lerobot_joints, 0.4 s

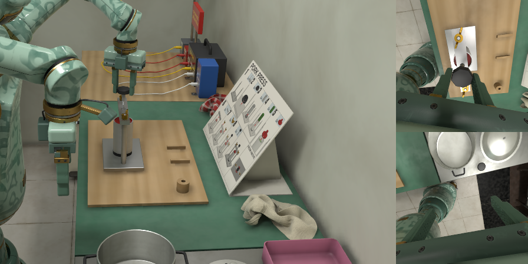R joints 32 145 -14 135 163 -82 39, 279 -368 298, 0 0 -100, 0 -100 0, 110. L joints 139 44 -120 117 144 -94 161, 424 200 235, -1 0 -100, 94 -34 -1, 38. Torso joints 288. Base. Camera 329 -1328 875, 19 88 -45, 98 -17 8
{"right_j1.pos": 32.1, "right_j2.pos": 145.1, "right_j3.pos": -14.5, "right_j4.pos": 134.8, "right_j5.pos": 162.8, "right_j6.pos": -81.5, "right_j7.pos": 39.2, "right_grip.pos": 100, "left_j1.pos": 139.4, "left_j2.pos": 44.4, "left_j3.pos": -119.9, "left_j4.pos": 117.2, "left_j5.pos": 143.6, "left_j6.pos": -93.8, "left_j7.pos": 160.6, "left_grip.pos": 35, "t1.pos": 287.7, "forward.pos": 0.0, "left.pos": 0.0, "turn_left.pos": 0.0}

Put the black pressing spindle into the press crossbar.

{"right_j1.pos": 32.1, "right_j2.pos": 145.2, "right_j3.pos": -14.4, "right_j4.pos": 134.8, "right_j5.pos": 162.8, "right_j6.pos": -81.5, "right_j7.pos": 39.3, "right_grip.pos": 100, "left_j1.pos": 139.1, "left_j2.pos": 44.6, "left_j3.pos": -120.0, "left_j4.pos": 117.6, "left_j5.pos": 142.9, "left_j6.pos": -93.3, "left_j7.pos": 160.7, "left_grip.pos": 26, "t1.pos": 287.7, "forward.pos": 0.0, "left.pos": 0.0, "turn_left.pos": 0.0}
